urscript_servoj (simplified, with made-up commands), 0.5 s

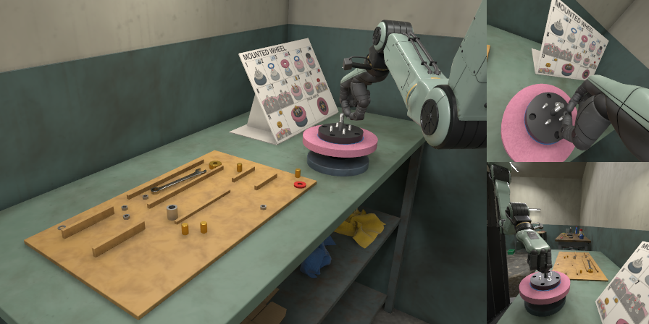R joints 33 19 90 6 -72 -9, 624 -303 130, 0 0 -100, 92 -40 1, 1, tips 22 40 129, 24 68 131, 8 53 79, -14 51 70. Torso joints 789. Base. Camera -116 556 493, 75 -52 -41, -57 -82 0
servoj([0.5702, 0.3302, 1.5784, 0.0984, -1.2642, -0.1566])
rq_move(252)
set_thumb([0.022, 0.040, 0.129])
set_index([0.024, 0.068, 0.131])
set_middle([0.008, 0.053, 0.079])
set_ring([-0.014, 0.051, 0.070])
set_torso([0.789])
set_base([0.000, 0.000, 0.0000])

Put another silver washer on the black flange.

servoj([0.5745, 0.3383, 1.5736, 0.0980, -1.2726, -0.1559])
rq_move(255)
set_thumb([0.023, 0.044, 0.127])
set_index([0.025, 0.065, 0.129])
set_middle([0.008, 0.053, 0.080])
set_ring([-0.014, 0.051, 0.071])
set_base([0.000, 0.000, -0.0004])
